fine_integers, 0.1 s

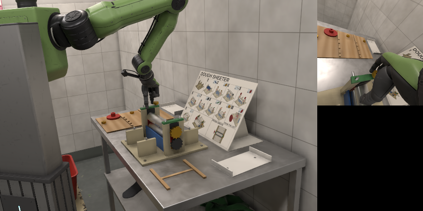R 395 -284 174, -1 -1 -100, 100 -3 -1, 45, tips 15 4 124, 17 85 126, 6 43 74, -10 41 66. Base. Camera -810 -662 533, 92 26 -28, 25 -97 -6
39504,-28385,17369,-22580,-21806,167,4511,1486,389,12415,1688,8481,12590,628,4320,7401,-1009,4061,6609,0,0,0

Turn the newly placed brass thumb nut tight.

40232,-29961,17136,-22801,-21826,64,4702,1484,482,12398,1588,8981,12590,629,4358,7334,-1004,4052,6530,0,0,0
